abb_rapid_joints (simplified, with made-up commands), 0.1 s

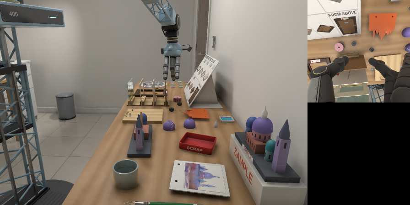R joints 0 88 69 84 89 -68 -9, 679 460 184, 8 0 -100, 6 -100 0, 58, tips 0 -41 175, 30 125 157, 0 40 178, -30 124 157. Torso joints 784. Base. Camera 912 -757 410, -27 92 -30, 96 28 -1
MoveAbsJ [0.4,88.3,68.7,84.5,88.7,-68.3,-8.6], v10, fine, tool0;
g_MoveTo 57.8;
Set_thumb [0.0,-41.5,175.3];
Set_index [30.3,124.7,157.0];
Set_middle [0.0,39.6,177.8];
Set_ring [-30.3,124.2,157.2];
Set_torso [784.1];
Set_base [0.0,0.0,0.0];

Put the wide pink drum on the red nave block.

MoveAbsJ [-5.7,89.5,70.4,75.9,92.2,-70.0,-18.4], v400, fine, tool0;
g_MoveTo 58.3;
Set_thumb [0.0,-41.8,175.4];
Set_index [30.3,125.3,156.8];
Set_middle [0.0,39.8,177.8];
Set_ring [-30.3,123.8,157.6];
Set_torso [773.0];
